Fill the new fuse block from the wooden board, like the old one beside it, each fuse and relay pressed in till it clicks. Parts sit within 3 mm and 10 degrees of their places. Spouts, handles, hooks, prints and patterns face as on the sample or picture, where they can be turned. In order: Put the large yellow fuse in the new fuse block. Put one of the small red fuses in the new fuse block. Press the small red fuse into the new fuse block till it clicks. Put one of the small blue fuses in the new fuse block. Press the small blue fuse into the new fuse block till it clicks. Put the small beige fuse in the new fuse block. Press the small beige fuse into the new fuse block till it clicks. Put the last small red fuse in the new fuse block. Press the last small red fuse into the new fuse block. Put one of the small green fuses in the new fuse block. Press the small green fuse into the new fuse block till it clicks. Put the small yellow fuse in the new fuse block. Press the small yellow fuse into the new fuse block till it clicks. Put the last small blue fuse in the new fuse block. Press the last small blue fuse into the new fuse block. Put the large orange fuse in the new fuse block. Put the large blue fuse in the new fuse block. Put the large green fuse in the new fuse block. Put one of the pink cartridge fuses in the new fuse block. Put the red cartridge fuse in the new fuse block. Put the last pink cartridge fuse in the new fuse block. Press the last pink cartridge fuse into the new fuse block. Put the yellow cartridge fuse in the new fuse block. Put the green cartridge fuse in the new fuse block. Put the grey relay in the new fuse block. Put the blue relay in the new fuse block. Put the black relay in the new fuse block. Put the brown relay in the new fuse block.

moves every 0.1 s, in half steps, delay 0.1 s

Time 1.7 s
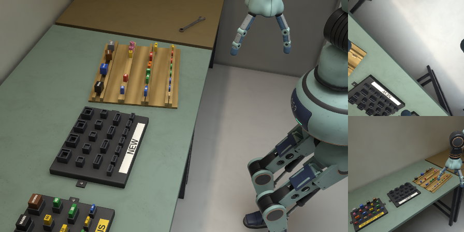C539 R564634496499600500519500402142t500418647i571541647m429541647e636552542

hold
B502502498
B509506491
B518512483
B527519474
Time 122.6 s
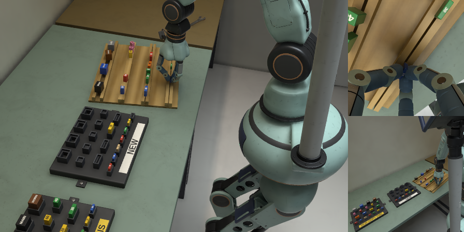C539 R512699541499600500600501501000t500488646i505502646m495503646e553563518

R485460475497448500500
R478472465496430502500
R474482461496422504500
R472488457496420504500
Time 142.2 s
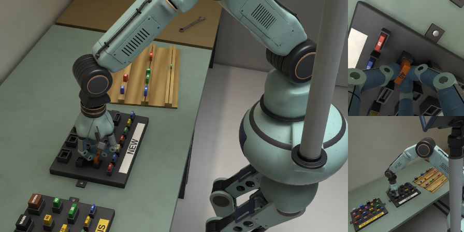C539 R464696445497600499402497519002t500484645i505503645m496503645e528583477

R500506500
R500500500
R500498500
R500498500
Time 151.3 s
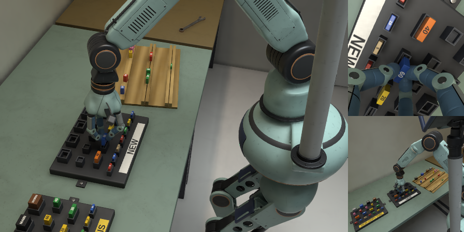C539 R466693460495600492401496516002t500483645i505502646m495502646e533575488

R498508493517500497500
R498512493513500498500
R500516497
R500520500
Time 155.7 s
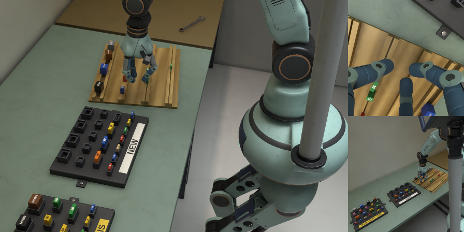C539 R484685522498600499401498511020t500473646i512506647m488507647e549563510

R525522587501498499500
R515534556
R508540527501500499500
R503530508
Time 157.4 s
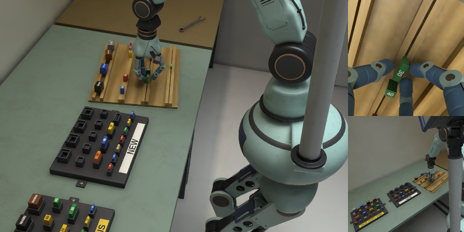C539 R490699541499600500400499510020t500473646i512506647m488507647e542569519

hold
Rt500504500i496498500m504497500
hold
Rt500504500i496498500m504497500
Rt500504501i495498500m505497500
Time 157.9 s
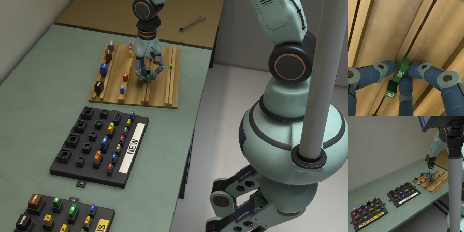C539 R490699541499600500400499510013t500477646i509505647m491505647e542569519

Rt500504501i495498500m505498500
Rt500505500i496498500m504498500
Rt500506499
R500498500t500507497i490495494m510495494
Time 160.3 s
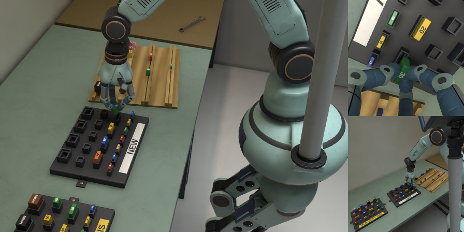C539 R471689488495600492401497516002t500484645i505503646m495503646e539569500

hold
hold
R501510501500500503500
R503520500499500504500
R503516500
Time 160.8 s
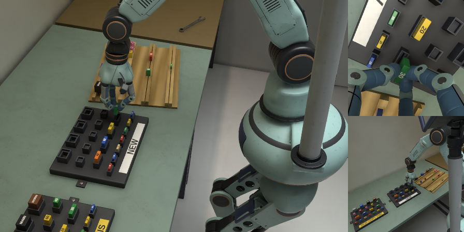C539 R471690488494599492401496516002t500484645i505503646m495503646e539569500

R501508501
R500504503501500501500
R500504506504500501500
R500506500510500498500
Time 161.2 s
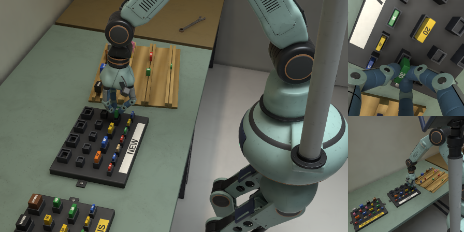C539 R471693488492599492402494516002t500484645i505503646m495503646e538570500

R498508493515500495500
R498512493511500497500
R500516497
R501518499
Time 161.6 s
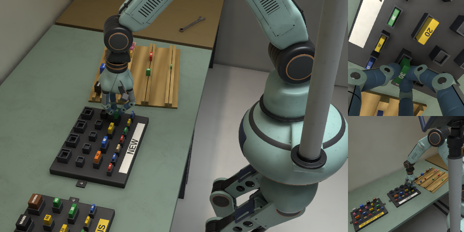C539 R471694488494600500401494516002t500484645i505503646m495503646e537571498

R500520500i465480465
R500524500
R500524500
R500524500
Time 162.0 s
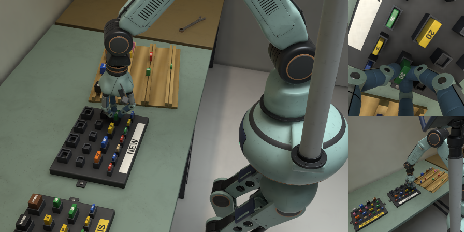C539 R471696488494600500401494516002t500484645i505503646m495503646e535572497

R500522500
R501514499501500499500
R501506499
R500502500
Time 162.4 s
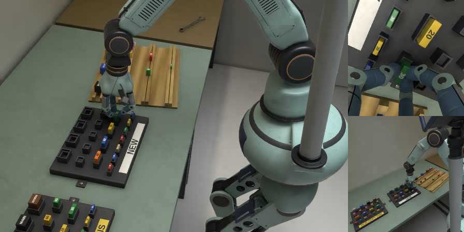C539 R471696487494600500401494516002t500484645i505503646m495503646e536572497

R500498500
hold
hold
Rt500494498i495497495m505497494
Rt500487498i507504500m493504500
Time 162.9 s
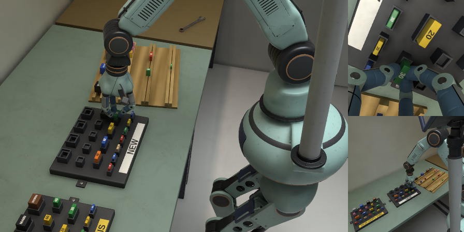C539 R471696487494600500401494516003t500483645i505503646m495502646e536572497

Rt500489497
R503498500t500486499i506504501
Rt500496502m497502501
Rt500500504
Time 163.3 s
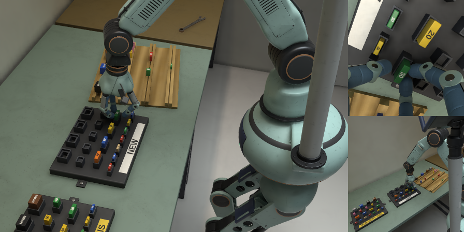C539 R471696487494600500401494516021t500469643i511506646m489506646e536572497

hold
hold
hold
hold
R500494500
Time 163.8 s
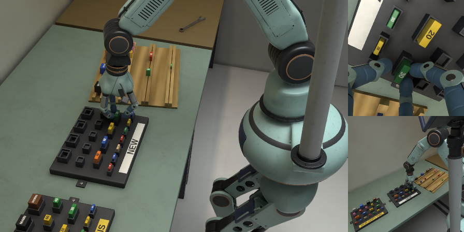C539 R471696487494600500401494516021t500471646i512507646m489507646e536572497

R500486503
R500464508500502500500
R500446520500508500500
R503454552497526500500
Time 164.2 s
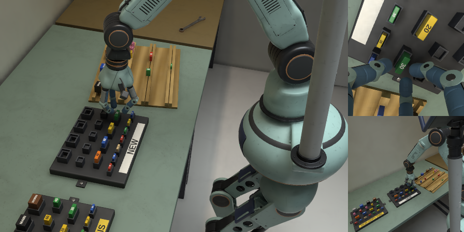C539 R471688490494600500402494518021t500471646i512507646m489507646e540568499

R505474585496546499500
R505488602497560497500
R504496603499566499500
R505500602499568499500
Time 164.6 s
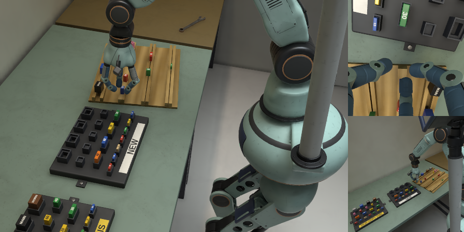C539 R472685510495600500418496557021t500471646i512507646m489507646e543567506

R506502603499568499500
R505502605499568499500
R505500605499568499500
R504500603500568497500
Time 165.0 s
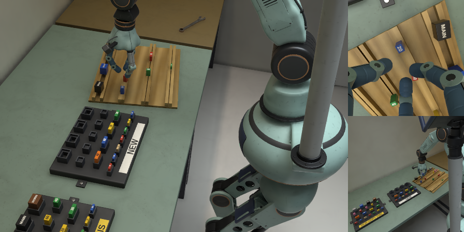C539 R473685533496600499458499591021t500472646i512507646m489507646e542568514

R505500602500566497500
R505500602499568499500
R505500602499568499500
R505500602501566499500
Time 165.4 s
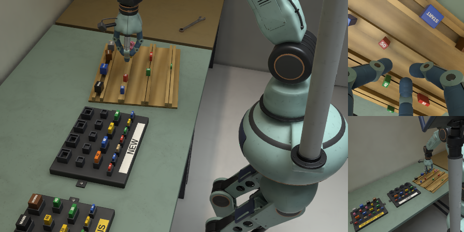C539 R474685553497600499502501600021t500472646i512507646m489507646e540571521

R505500605501568499500
R504500603501568499500
R504502603500566497500
R505510599501558499500
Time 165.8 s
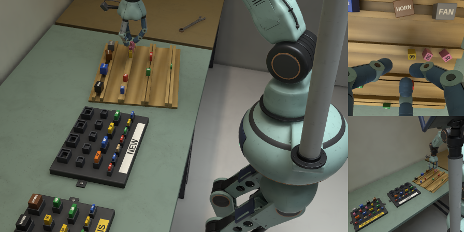C539 R475685579499600500557501582021t500472646i512507646m489507646e537579535

R505522590501546499500
R503534561500528500500
R501540528501512501500
R499530510
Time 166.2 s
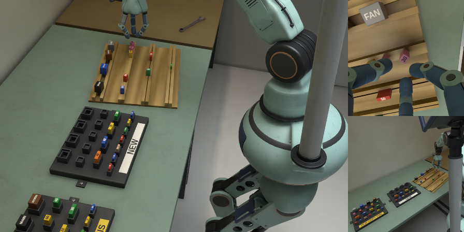C539 R476690593500600499574501567021t500472646i512507646m489507646e535586543

R499516501
R500506500
hold
hold
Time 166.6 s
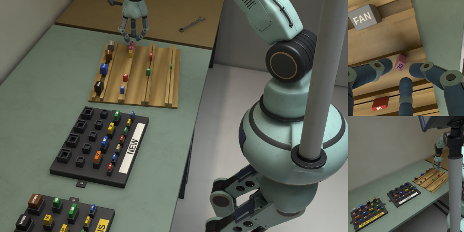C539 R476694594499600500575500567021t500472646i512507646m489507646e534588544

R501506499
R501514499
R500520500499498499500
R500524500
R500518500
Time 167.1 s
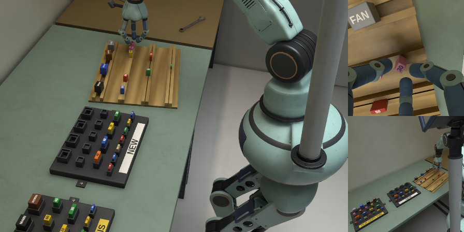C539 R476696593500600500574500567021t500472646i512507646m489507646e533589545

R500510500
R500504500
hold
hold
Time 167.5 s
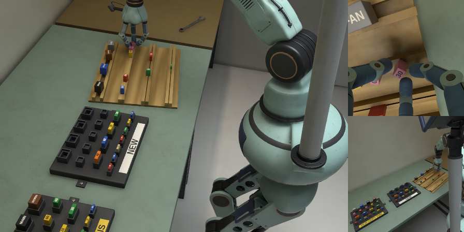C539 R476699593500600500574500567021t500472646i512507646m489507646e532590545

Rt500505500i496498500m504498500
hold
Rt500505500i496498500m504498500
Rt500505500i496498500m504497500
Rt500505500i496498500m504497500
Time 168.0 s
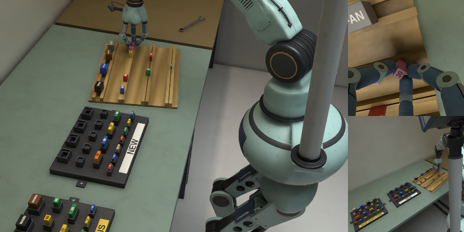C539 R476699593500600500574500567011t500477646i508505647m492504647e532590545

Rt500505500i496497500m504498500
Rt500505498i493495496m508495495
R500498500t500517491i479487483m522487482
R500494500t500527483i468481468m532481468
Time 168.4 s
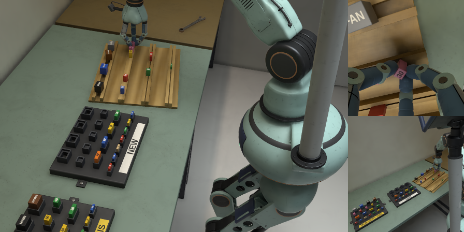C539 R476699593500600500574500567006t500480647i506503646m495503646e532590545

R500488497t500530481i466481465m534481465
R498468490500492500500
R497448480500480500500
R493446455500458500500t500528483i467481467
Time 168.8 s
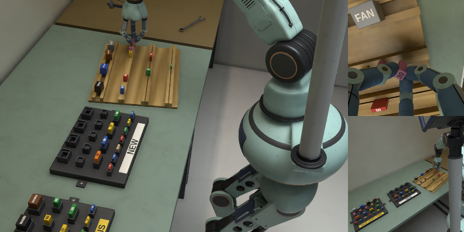C539 R476692591500600500569500572004t500481645i505503645m496503645e534586543

R491458434500440500500
R490478427500428500500
R491492428500424500500
R490498429500422500500
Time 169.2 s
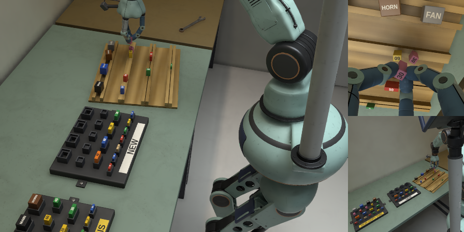C539 R474686576499600500524500597004t500481645i505503645m496503645e536579534

R489500428499420499500
R490500429499422499500
R490500429499422499500
R491500428500420500500
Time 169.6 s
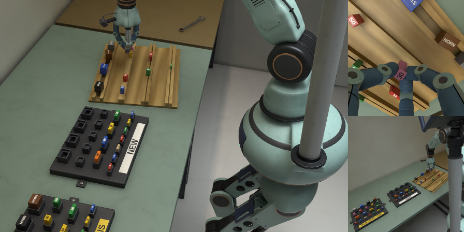C539 R472686562500600500472500596004t500481645i505503645m496503645e536576528

R490500429499422501500
R490500429497422500500
R490500429499422499500
R490500429499420499500
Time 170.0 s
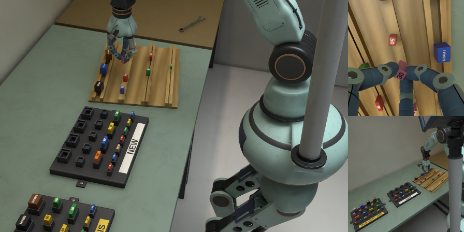C539 R470686546500600500422500563004t500481645i505503646m496503645e536574521

R490500429497422500500
R490500429499422501500m533480467
R491500428499420501500
R491500428499420499500
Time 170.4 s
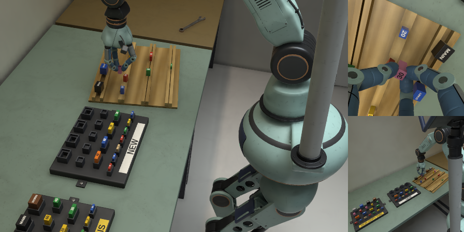C539 R468686528500600500400500500004t500481645i505503646m496503645e536572513

R490500429499422499500
R490500429499422501500i466481466
R490500429499422501500
R490500429497422500500
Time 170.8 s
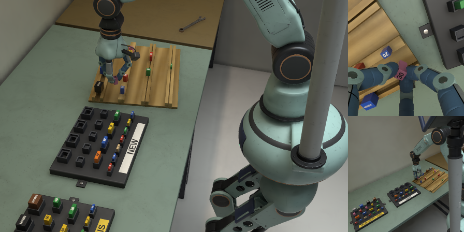C539 R466686513500600500418500443004t500481645i505503646m496503645e536572507

R489500428497422500500
R490500429499422501500
R490500429500420500500
R490500429500420500500
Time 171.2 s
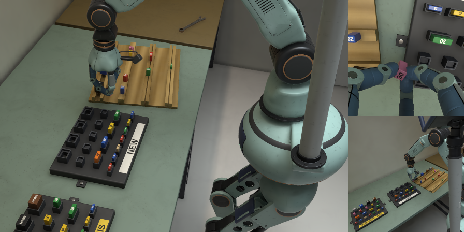C539 R464686499500600499458500409004t500481645i505503646m496503645e535573503

R490500429497422500500
R490500429497422500500
R490500429499422501500
R490500429499422501500
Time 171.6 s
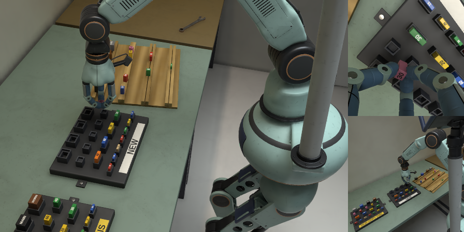C539 R461686481501600499524499403004t500481645i505503646m496503645e532575495

R490500429497422500500
R490500429497422500500
R490500429499420501500
R490500427499422501500
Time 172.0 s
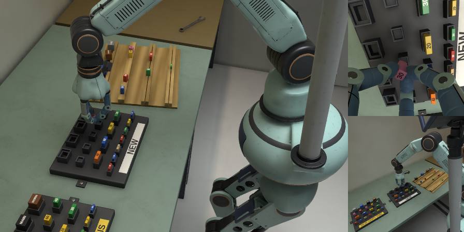C539 R460686467501600499570499428004t500481645i506503646m496503645e530577490

R490500424497424500500
R490506418497434500500
R487512418499448501500
R492522437499470501500
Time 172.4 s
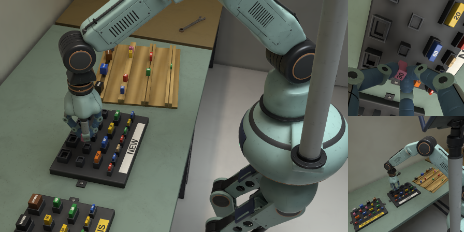C539 R457687448501600499597498478004t500481645i506503646m497503645e526584479

R495528459499488501500
R497522483
R498512496
R501506501
